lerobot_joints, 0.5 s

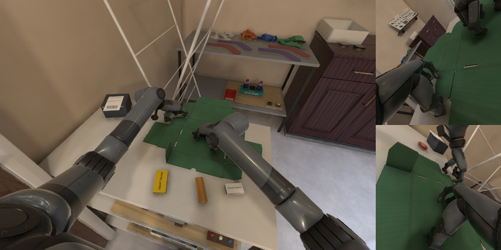R joints 40 13 -46 84 39 -61 -1, 589 90 807, 1 1 -100, 56 83 2, 43, tips 15 2 110, 27 80 113, 6 44 75, -13 40 66. L joints 35 28 -9 67 59 -62 -50, 711 267 805, 20 -2 -98, -64 76 -14, 27, tips 14 -16 108, 27 -75 109, 6 -44 75, -13 -40 67. Torso joints 625. Base. Head 17 45. Camera 124 24 1383, 68 21 -70, 29 -96 0
{"right_j1.pos": 40.2, "right_j2.pos": 13.1, "right_j3.pos": -46.3, "right_j4.pos": 83.5, "right_j5.pos": 38.7, "right_j6.pos": -61.5, "right_j7.pos": -0.6, "right_grip.pos": 45, "right_thumb_x.pos": 15.5, "right_thumb_y.pos": 2.5, "right_thumb_z.pos": 110.0, "right_index_x.pos": 26.9, "right_index_y.pos": 80.3, "right_index_z.pos": 113.1, "right_middle_x.pos": 5.6, "right_middle_y.pos": 44.0, "right_middle_z.pos": 75.1, "right_ring_x.pos": -13.1, "right_ring_y.pos": 40.4, "right_ring_z.pos": 66.5, "left_j1.pos": 35.2, "left_j2.pos": 27.8, "left_j3.pos": -8.9, "left_j4.pos": 66.8, "left_j5.pos": 58.5, "left_j6.pos": -61.6, "left_j7.pos": -50.0, "left_grip.pos": 28, "left_thumb_x.pos": 14.0, "left_thumb_y.pos": -15.6, "left_thumb_z.pos": 108.5, "left_index_x.pos": 26.5, "left_index_y.pos": -74.6, "left_index_z.pos": 109.1, "left_middle_x.pos": 5.6, "left_middle_y.pos": -43.8, "left_middle_z.pos": 74.9, "left_ring_x.pos": -13.1, "left_ring_y.pos": -40.4, "left_ring_z.pos": 66.7, "t1.pos": 625.4, "forward.pos": 0.0, "left.pos": 0.0, "turn_left.pos": 0.0, "pan.pos": 17.1, "tilt.pos": 44.8}

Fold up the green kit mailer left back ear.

{"right_j1.pos": 40.2, "right_j2.pos": 12.8, "right_j3.pos": -46.9, "right_j4.pos": 81.8, "right_j5.pos": 39.1, "right_j6.pos": -61.0, "right_j7.pos": -1.4, "right_grip.pos": 49, "right_thumb_x.pos": 14.5, "right_thumb_y.pos": 2.7, "right_thumb_z.pos": 110.7, "right_index_x.pos": 28.0, "right_index_y.pos": 88.5, "right_index_z.pos": 116.0, "right_middle_x.pos": 5.6, "right_middle_y.pos": 44.0, "right_middle_z.pos": 75.2, "right_ring_x.pos": -13.2, "right_ring_y.pos": 40.4, "right_ring_z.pos": 66.8, "left_j1.pos": 33.5, "left_j2.pos": 27.7, "left_j3.pos": -6.1, "left_j4.pos": 72.2, "left_j5.pos": 61.2, "left_j6.pos": -61.7, "left_j7.pos": -49.1, "left_grip.pos": 24, "left_thumb_x.pos": 21.1, "left_thumb_y.pos": -20.2, "left_thumb_z.pos": 106.9, "left_index_x.pos": 26.7, "left_index_y.pos": -74.8, "left_index_z.pos": 108.9, "left_middle_x.pos": 5.6, "left_middle_y.pos": -44.0, "left_middle_z.pos": 74.5, "left_ring_x.pos": -13.1, "left_ring_y.pos": -40.3, "left_ring_z.pos": 65.9, "t1.pos": 624.6, "forward.pos": 0.0, "left.pos": 0.0, "turn_left.pos": 0.0, "pan.pos": 17.1, "tilt.pos": 44.8}
